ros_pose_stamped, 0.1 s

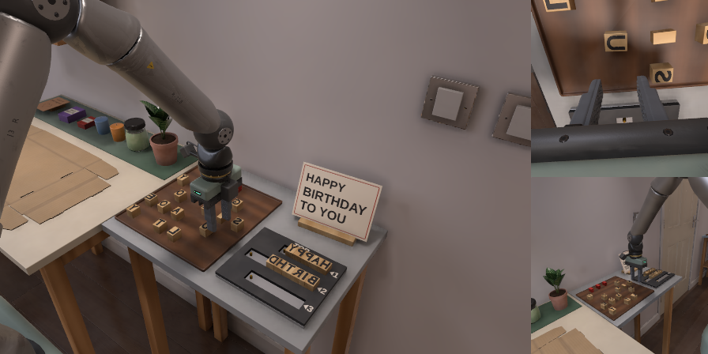R 526 -4 64, 0 0 -100, 100 0 0, 38. Base. Camera 15 -483 645, 68 48 -56, 58 -81 2
pose: {position: {x: 0.5263, y: -0.0037, z: 0.0644}, orientation: {x: 0.707, y: 0.707, z: 0.000, w: 0.001}}
gripper: {position: 0.0379}
base: {forward: 0.0000, left: 0.0000, turn_left: 0.000}

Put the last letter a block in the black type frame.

pose: {position: {x: 0.5263, y: 0.0454, z: 0.0642}, orientation: {x: 0.707, y: 0.707, z: 0.000, w: 0.000}}
base: {forward: 0.0000, left: -0.0002, turn_left: 0.000}
